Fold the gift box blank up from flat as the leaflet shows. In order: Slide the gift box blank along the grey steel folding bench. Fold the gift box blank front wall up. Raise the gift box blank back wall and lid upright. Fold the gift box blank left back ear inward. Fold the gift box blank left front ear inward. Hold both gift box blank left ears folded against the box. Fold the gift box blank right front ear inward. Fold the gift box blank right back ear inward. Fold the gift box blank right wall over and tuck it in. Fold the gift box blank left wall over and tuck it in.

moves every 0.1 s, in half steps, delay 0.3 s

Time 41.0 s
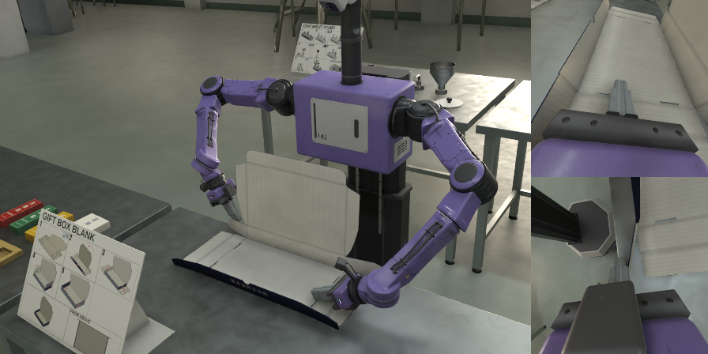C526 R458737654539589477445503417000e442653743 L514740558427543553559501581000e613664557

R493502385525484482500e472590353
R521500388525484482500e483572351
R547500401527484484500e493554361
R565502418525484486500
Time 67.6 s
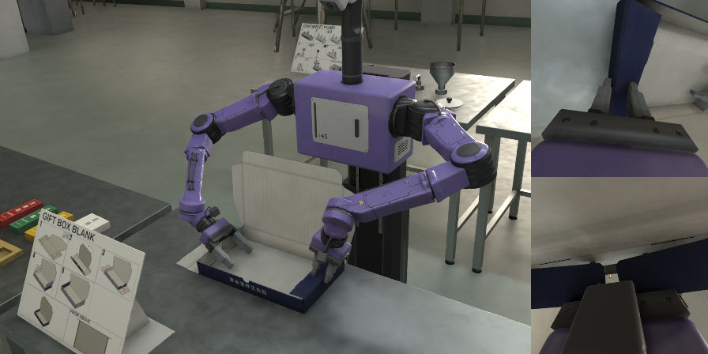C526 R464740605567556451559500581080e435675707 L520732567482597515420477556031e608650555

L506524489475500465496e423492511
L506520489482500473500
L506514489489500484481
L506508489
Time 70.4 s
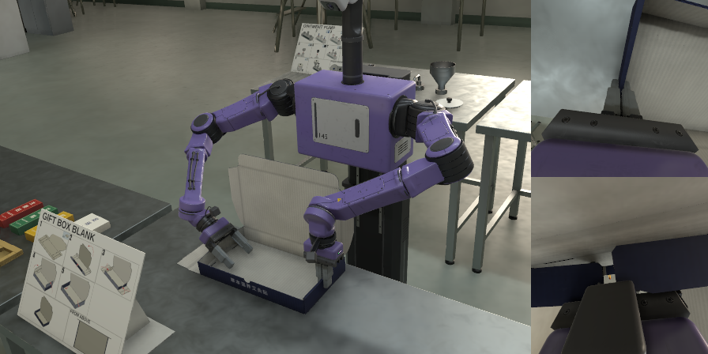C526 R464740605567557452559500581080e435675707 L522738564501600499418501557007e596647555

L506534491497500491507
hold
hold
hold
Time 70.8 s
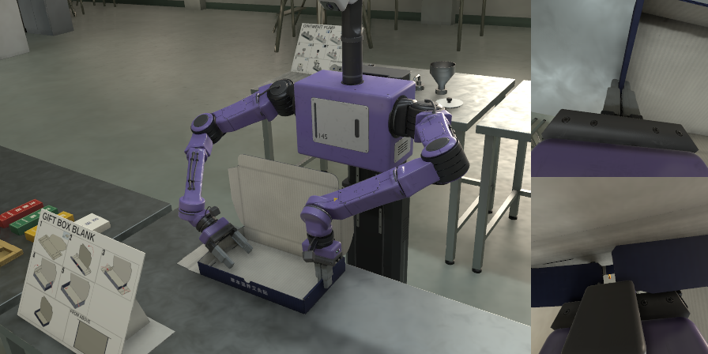C526 R464740606567557452559500581080e435675707 L522738564505600496418507557007e594647555

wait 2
L499520496505500505490
L494510499510500512520
L494504499512500512500
L492496499
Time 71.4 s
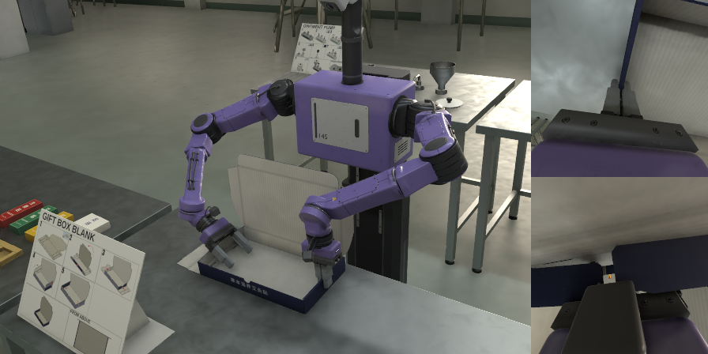C526 R464740606567557452559500581080e435675707 L522738564506600495418508557008e593647555

L494482499
L494478501
L496462499
R500520502 L494444497500500502494
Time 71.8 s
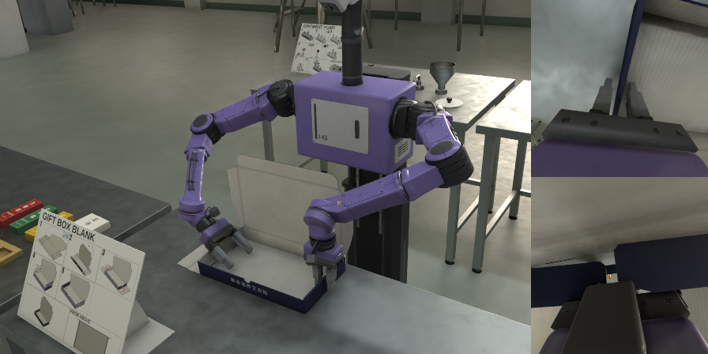C526 R464740605567556451559500581080e435675707 L522739564501600500418501557028e597648555

R498508500502498502500 L482422501505500507500e520472501
R494490497502496502500 L460418507513500516485
R490456500 L420444517526500535500
R483420503501494506503 L388486524536500551495
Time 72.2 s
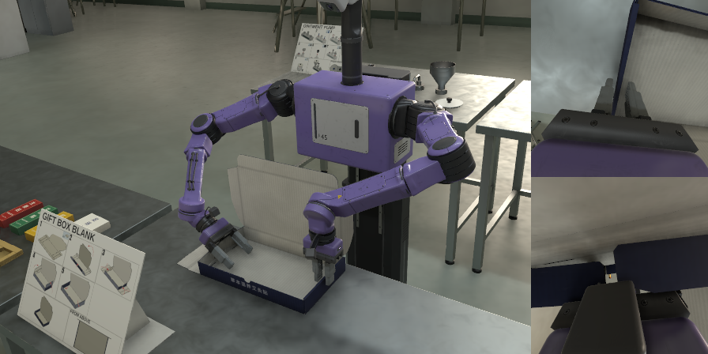C526 R463740605567556451559500581080e435675707 L522733564500600500418500557022e598645555

R457398523493480529500 L395542523534500548500
R432402543484462556500 L422586517526498539500e482586501
R405426559479442578500e492440537 L458606509
R392452565479428588505e495456528 L481604505
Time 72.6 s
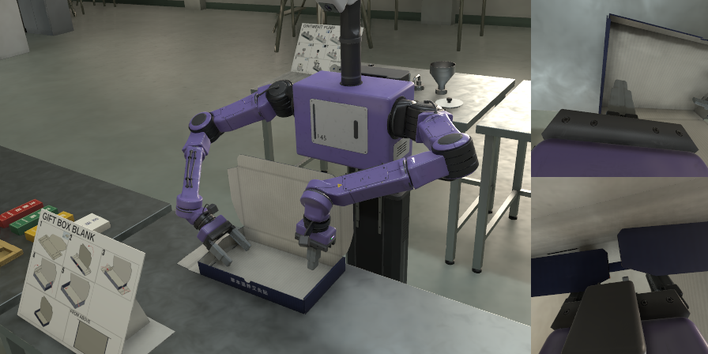C526 R462734605567558453557501582083e433670709 L509724567482597513420478556000e599648555

R385474568485416591500e497470518 L493582503
R383484567489410589500 L498558502
R383492567496404584500 L500538500
R385498568503400580505 L502528500
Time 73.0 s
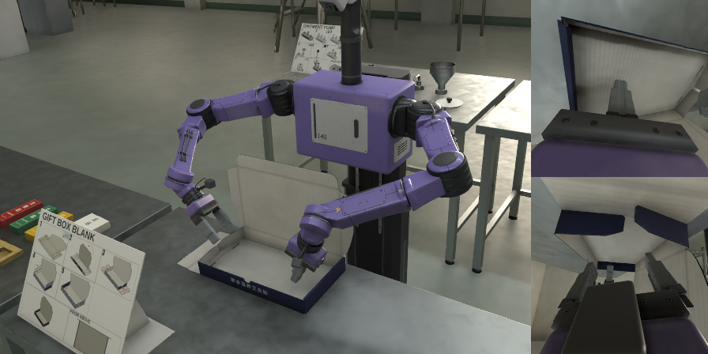C526 R450722612556574462532524592088e432662714 L502737568470593521423463553000e597657555

R383508567512396575500 L502526500
R384522563517396568500e499500494
R398550554521408556500
R418578543521424544500
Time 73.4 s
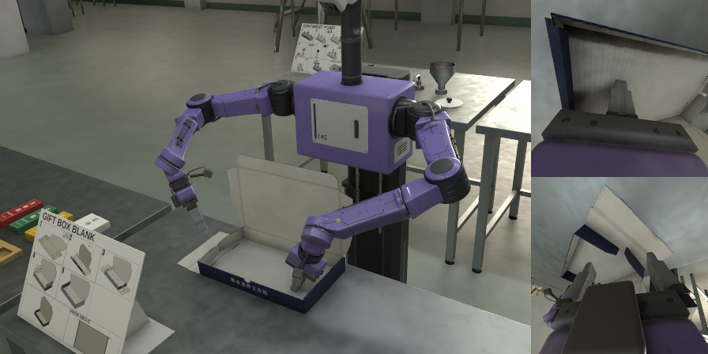C526 R433720623531593479473530591093e432658715 L502742568469593521424462553000e596660556

R447594527515450529500
R469594513
R487570504
hold
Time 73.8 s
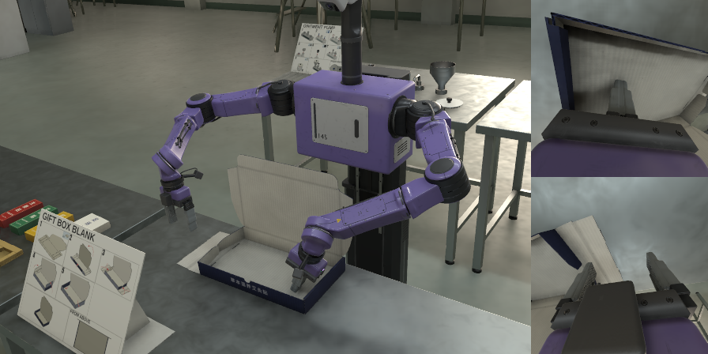C526 R417725632505600496425506566093e432659714 L502743568469593521424462553000e597660556

R498518498
R498506498502500500500
R498504498
hold
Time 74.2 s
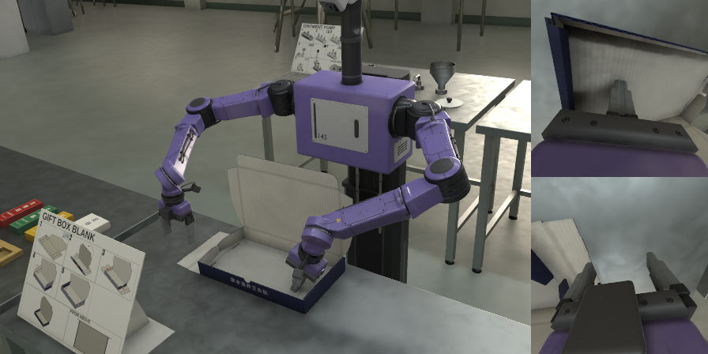C526 R413737634499600500418499557093e432662713 L502743568469593521424462553000e597660556

hold
R496520499
R494534501
R496544499
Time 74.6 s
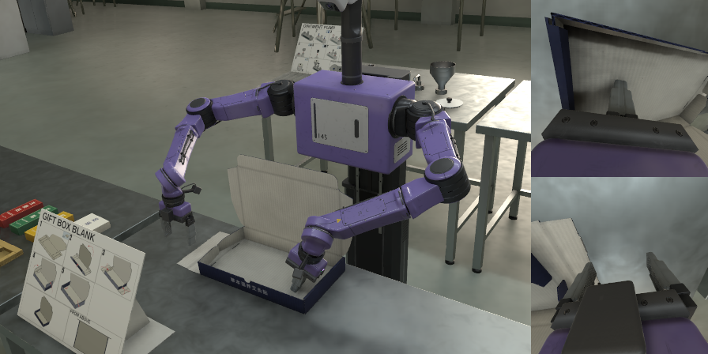C526 R413738634498600501418498557093e432662712 L502743568469593521424462553000e596660556

R499538496e503518494
R508526491
R512514488
R512508488
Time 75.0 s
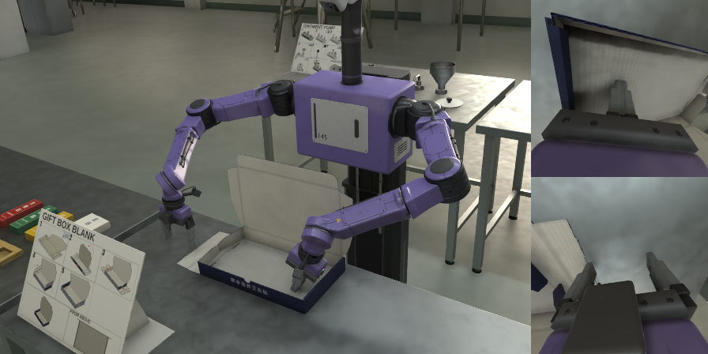C526 R413741634498600501418498557093e432663712 L502743568469593521424462553000e597660556

R512504488500500500503
R510502490
R505498493
R505492493
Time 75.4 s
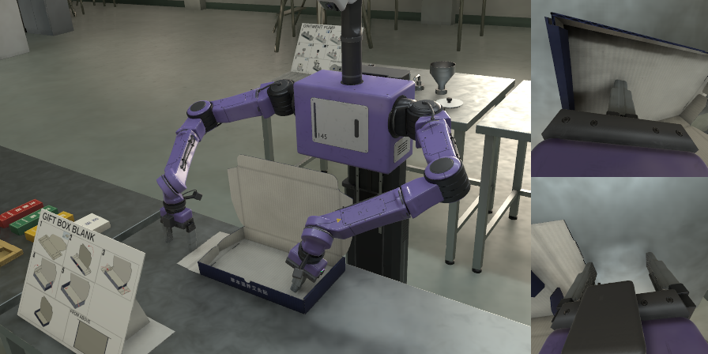C526 R413743634498600501418498557091e432664711 L502743568469593521424462553000e596660556

R505484493
R508474491
R510468490
R515464486
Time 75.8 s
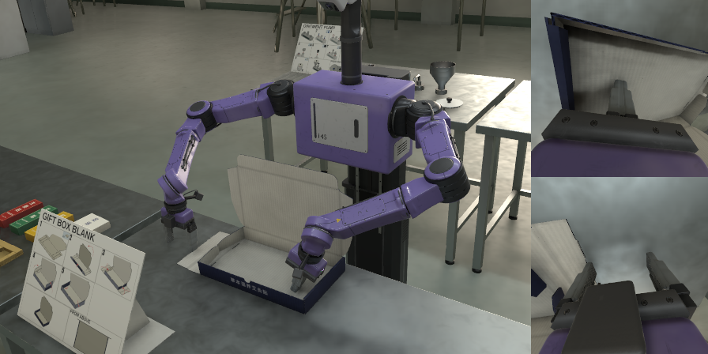C526 R414743634498600501418498557093e432664711 L502743568469593521424462553000e597660556

R519460481
R528460476
R535464472
R540484468
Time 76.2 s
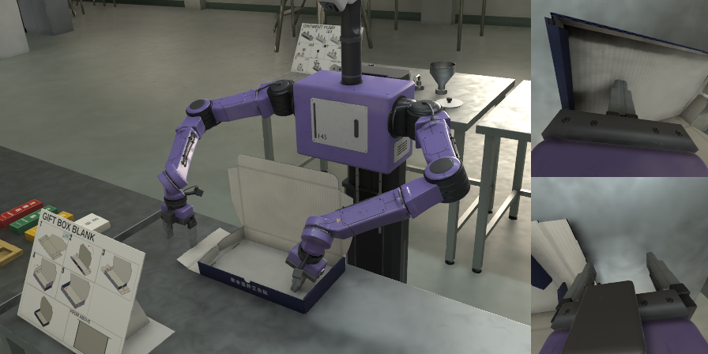C526 R415739633498600501418497557093e432663712 L502743568469593521424462553000e597660556

R540506468500500498500e499510480
R540524468e500518474
R540534466
R538532468
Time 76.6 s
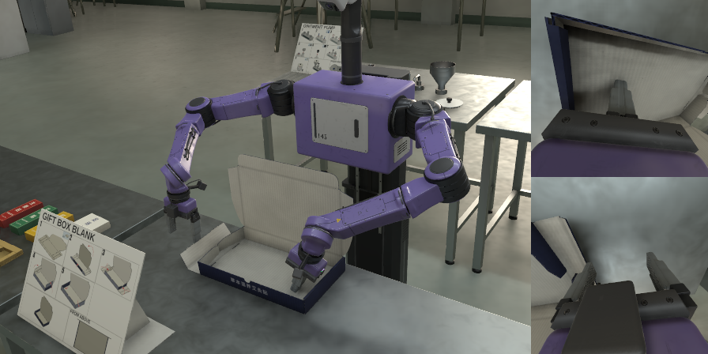C526 R419732630498600501418498557093e431661710 L502743568469593521424462553000e596660556

R533530471
R524524480
hold
hold
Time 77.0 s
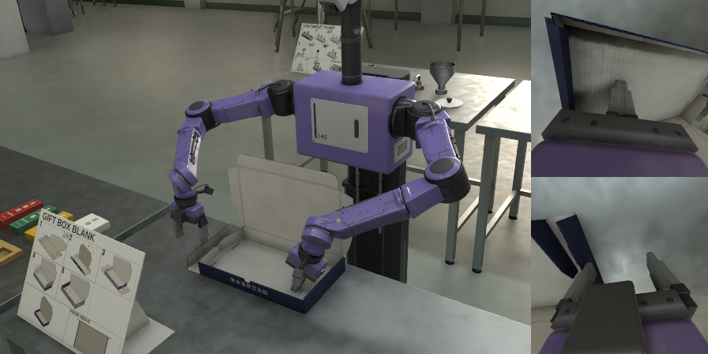C526 R425736626499600501418498557094e432663707 L502743568469593521424462553000e597660556

hold
hold
R496488499
R494472501
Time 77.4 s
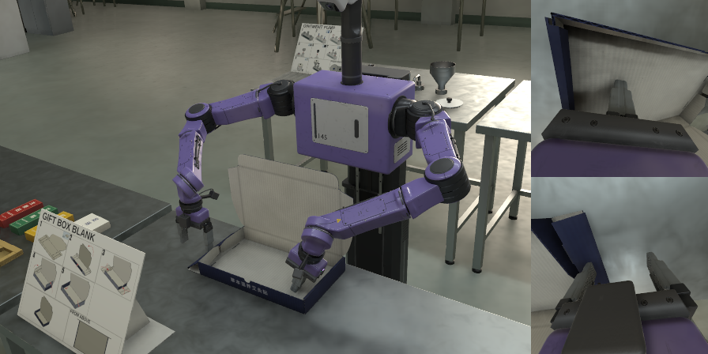C526 R428738624498600501418498557094e432664704 L502743568469593521424462553000e597660556

R501452496
R512442488500500498500
R536448470495500491500e498488489
R554466456489500482500e500500490
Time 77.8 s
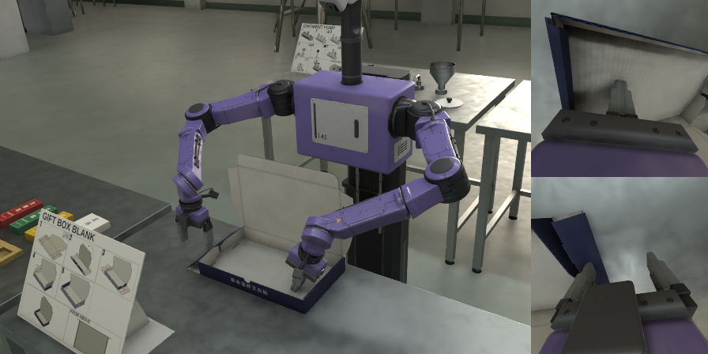C526 R428737624498600501418498557094e432664705 L502743568469593521424462553000e597660556

R558498455479500468500e504518503
R549528462473500459500
R538554468475500465500
R533570471487500482500
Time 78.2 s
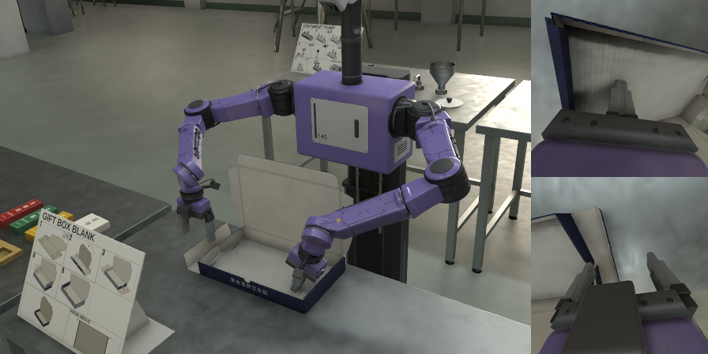C526 R432729621502600499418502557094e431661704 L502743568469593521424462553000e596660556

R535572472505500507500
R538566470518500525500
R533546471519500530500
R526528476516500525500e507514446
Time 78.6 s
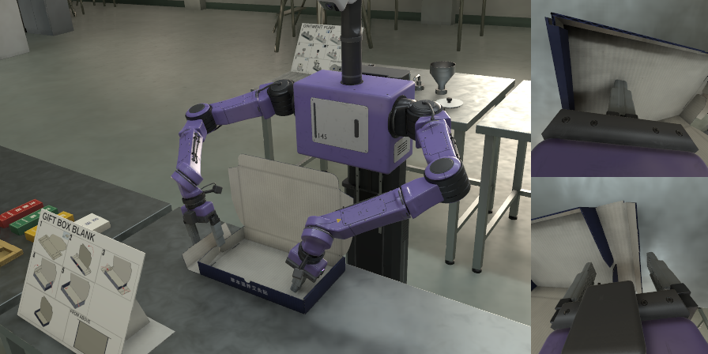C526 R439734616519597487420523556094e432665705 L502743568469593521424462553000e597660556

R515512484e505510468
R512504488
R512496488497500495500
R512490488494500489500
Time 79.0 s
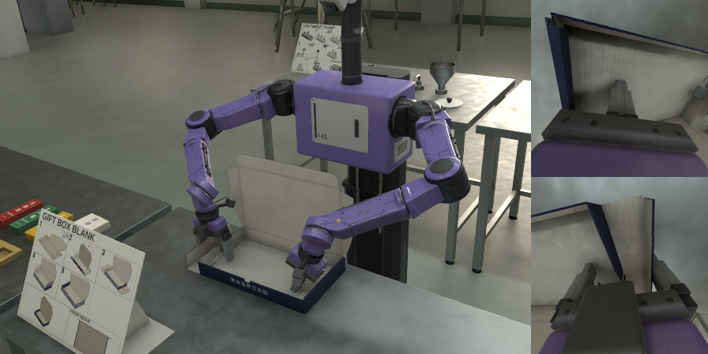C526 R444742612506600496418508557094e433668696 L502743568469593521424462553000e596660556

R510482490487500480500
R510474490480500472500
R510466490472500461500
R510458490468500452500
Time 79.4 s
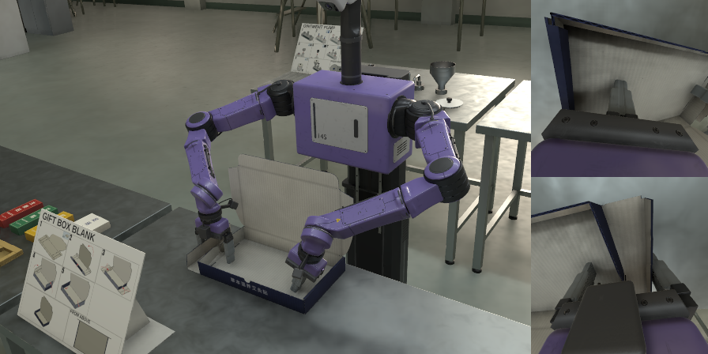C526 R445742612504600497418504557094e433668694 L502743568469593521424463553000e596660556

R510454490463500445500
R510450490459500440500e504508561
R510450490459500442500e507514556
R510456490460500447492
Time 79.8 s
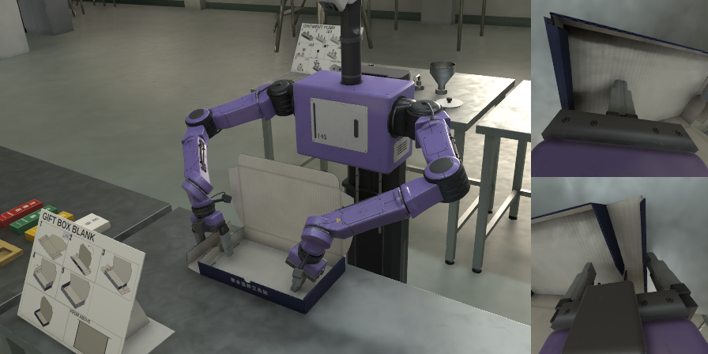C526 R445738612519597487420523556094e432667701 L502743568469593521424463553000e597660556

R506466489467500456500
R506476489475500465490
R506486487482502475500
R508494487489502482489
